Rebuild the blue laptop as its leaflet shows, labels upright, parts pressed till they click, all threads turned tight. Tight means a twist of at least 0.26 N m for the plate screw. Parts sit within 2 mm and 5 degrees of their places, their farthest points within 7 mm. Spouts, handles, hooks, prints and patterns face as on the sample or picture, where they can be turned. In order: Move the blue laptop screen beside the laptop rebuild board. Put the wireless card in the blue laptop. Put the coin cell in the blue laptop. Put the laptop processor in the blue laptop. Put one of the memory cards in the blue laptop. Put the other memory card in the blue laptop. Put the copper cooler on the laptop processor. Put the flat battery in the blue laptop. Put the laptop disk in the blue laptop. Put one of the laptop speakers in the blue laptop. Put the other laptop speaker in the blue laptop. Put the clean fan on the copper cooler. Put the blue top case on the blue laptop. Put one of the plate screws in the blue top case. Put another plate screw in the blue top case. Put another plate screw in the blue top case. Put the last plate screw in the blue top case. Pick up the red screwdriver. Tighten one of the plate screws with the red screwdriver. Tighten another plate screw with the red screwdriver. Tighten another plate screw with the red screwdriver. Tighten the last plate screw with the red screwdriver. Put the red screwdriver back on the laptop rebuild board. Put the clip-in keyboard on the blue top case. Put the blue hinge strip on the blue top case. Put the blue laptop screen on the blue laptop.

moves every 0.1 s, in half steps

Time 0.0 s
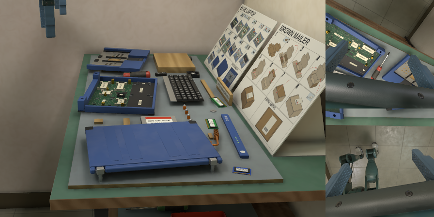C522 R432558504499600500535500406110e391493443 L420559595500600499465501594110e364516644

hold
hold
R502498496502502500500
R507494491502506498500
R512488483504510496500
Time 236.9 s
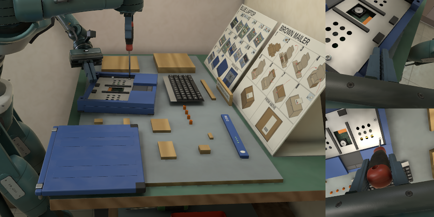C522 R473582609500600500505500600033e478537535 L445618597535556425409502459003e382554689

hold
R500496502500500500500
R500500500
hold
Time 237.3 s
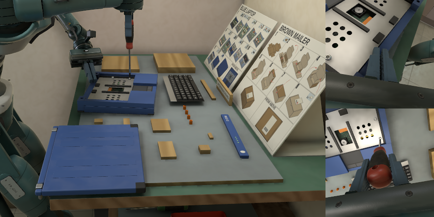C522 R473581609500600500504500600033e478536535 L444618597535556425409502459003e382554689

R500498500500492500500
R500490500500454500500
R498484500498412500500
R494486499498392502500
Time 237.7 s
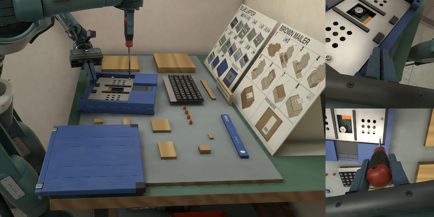C522 R473578609500600499462501593033e478535535 L444618597535556425409502459003e382554689

R488492501498388502500
R486496500500386500500
R486498500500388500500
R488498501500388500500
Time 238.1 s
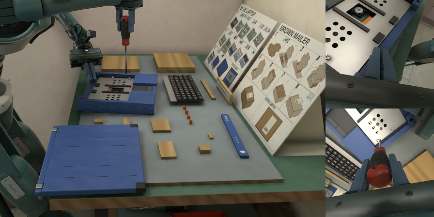C522 R470578609501600499406501535033e478534536 L444618597535556425409502459003e382554689

R486500500498388502500
R486502498498386502500
R486502498500386500500
R488500501500386500500
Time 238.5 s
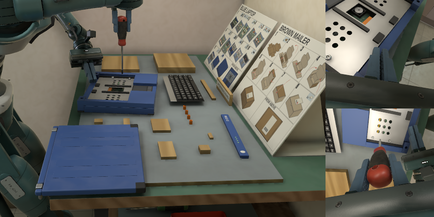C522 R467578609501600500412501453033e478535536 L444618597535556425409502459003e382554689

R488500501500388502500e500486496
R486500500500388502500
R486502498500388500500
R482504498500388500500
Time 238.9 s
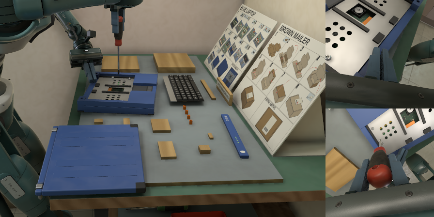C522 R464578609501600500475500403033e478533535 L444618597535556425409502459003e382554689

R482502500500396500500
R490500501498434500500
hold
hold
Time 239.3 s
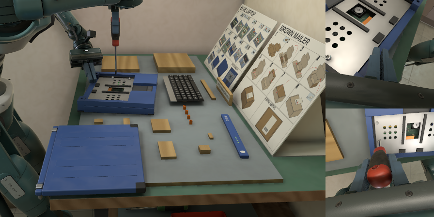C522 R462578609500600500514500401033e478534536 L444618597535556425409502459003e382554689

R500500500
R498500502
R489504507
R483510510
R487512509
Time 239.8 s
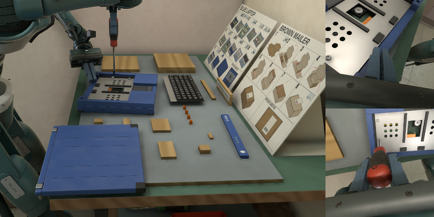C522 R459579610501600500514500401033e477534537 L444618597535556425409502459003e382554689

R496510504
R500512502
R500512500
R500508500
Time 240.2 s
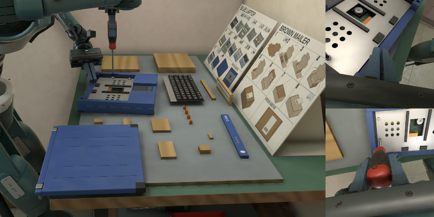C522 R459581610501600500514500401033e477535538 L444618597535556425409502459003e382554689

R502506500500498502500
R502506500
hold
R500506500500508500500
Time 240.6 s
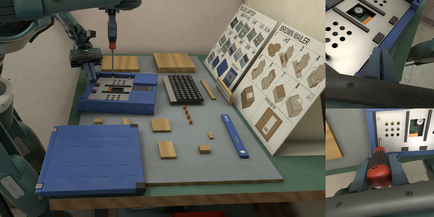C522 R459581610500600500514500401033e477535538 L444618597535556425409502459003e382554689

R500508500500548500500
R502508500500592502500
R502508500500614502500
R502506500500618502500
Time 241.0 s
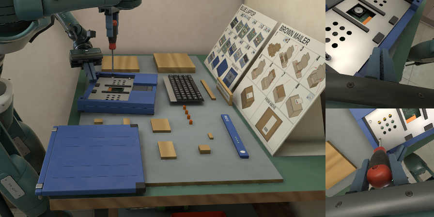C522 R459582610500600500460500408033e477535538 L444618597535556425409502459003e382554689

R500506500500618500500
R500506500500618500500
R500506500500618500500
R500506500500620502500
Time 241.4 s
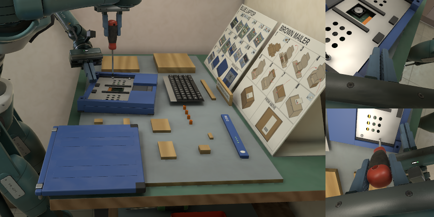C522 R459582610500600499404500471033e477534538 L444618597535556425409502459003e382554689

R500506500500620502500
R500506500500618502500
R500506500500618502500
R500506500500618502500
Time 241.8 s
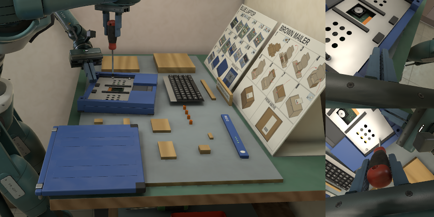C522 R459582610499600499416500554033e477532537 L444618597535556425409502459003e382554689

R500506500500618502500
R500506500500620502500e500502500
R500506502500620502500
R500506502500620502500
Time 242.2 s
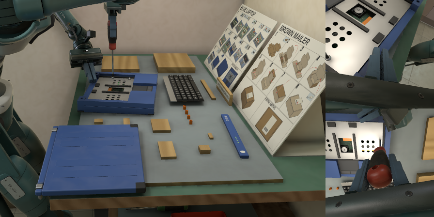C522 R459582610499600500487500599033e477532537 L444618597535556425409502459003e382555689

R500506502500618502500
R500506502500618500500
R500506502500618500500
R500506500502612502500
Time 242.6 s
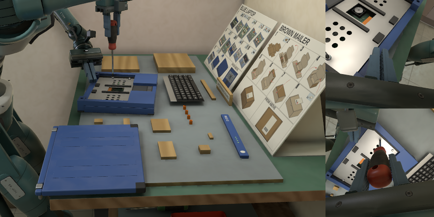C522 R459582610499600500567500574033e476529537 L444618597535556425409502459003e382555689

R500506500502572502500
hold
hold
hold
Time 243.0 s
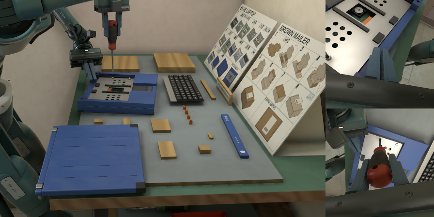C522 R459582610499600501587500549033e477528536 L444618597535556425409502459003e382555689

R500498502500496502500
R500492502500486502500
R500490502500446500500
R500494500500406500500
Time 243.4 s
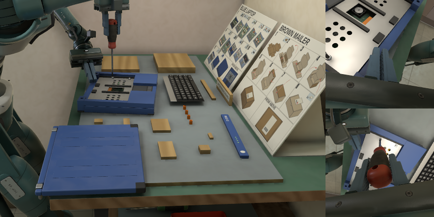C522 R458581610499600501577500564033e476528536 L444618597535556425409502459003e382555689

R502500500500386500500
R502500500500382500500
R502500500500382500500
R502500500500382500500
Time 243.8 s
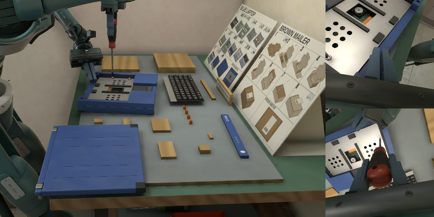C522 R459580610498600500503500600033e477530537 L444618597535556425409502459003e382555689

R502500500500380500500
R500500500502380500500
R500500500502382500500
R502500500500382500500
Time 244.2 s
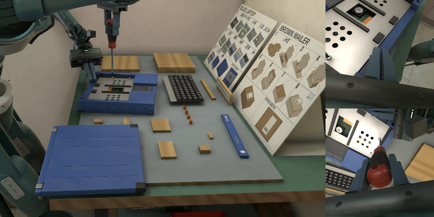C522 R459580610499600500425499566033e477532537 L444618597535556425409502459003e382555689

R502500500500382500500
R502500500500380500500
R502500500500380500500
R500500502500382500500
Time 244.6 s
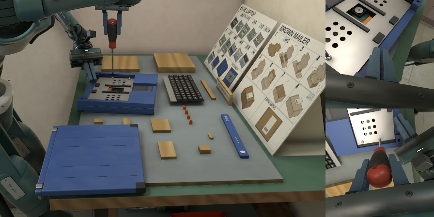C522 R459581610499600499401499485033e477533538 L444618597535556425409502459003e382555689

R500500502500382500500
R500500502500380500500
R500500500500380500500
R500500500500382500500
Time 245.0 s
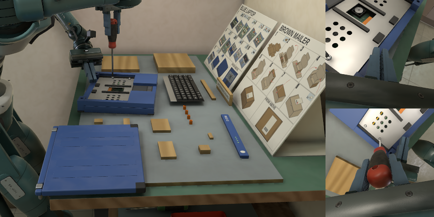C522 R459581610500600499449500414033e477534538 L444618597535556425409502459003e382555689

R502500500500382500500
R502500502500382500500
R500500502500382500500
R500500500500388500500
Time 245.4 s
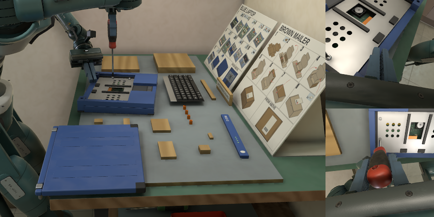C522 R459581610500600500532500405033e477535538 L445618597535556425409502459003e382555689

R500498500500428500500
hold
R502500502500496500500
hold
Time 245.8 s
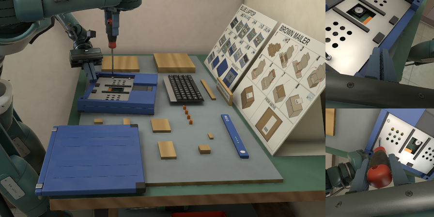C522 R459581610500600501561500421033e477535537 L444618597535556425409502459003e382555689

R500500500
R500500500
R500508500
R502514500500508500500
